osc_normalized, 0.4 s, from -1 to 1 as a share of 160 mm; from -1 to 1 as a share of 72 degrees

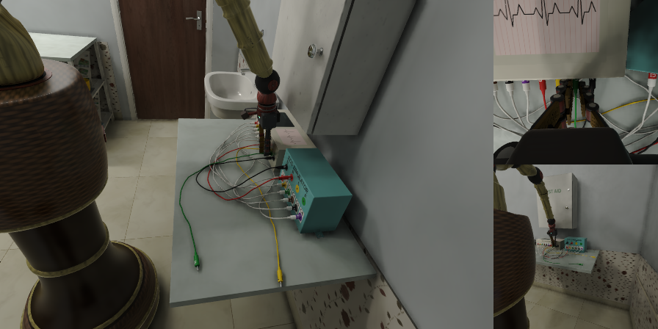R 741 -125 66, 14 -4 -99, -32 -95 0, 10. Base. Camera 207 -769 604, 46 66 -60, 86 -50 11

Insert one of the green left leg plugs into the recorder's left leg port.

[-0.068, 0.014, -0.051, 0.004, 0.020, -0.002, 1.00, 0.000, 0.000, 0.000]
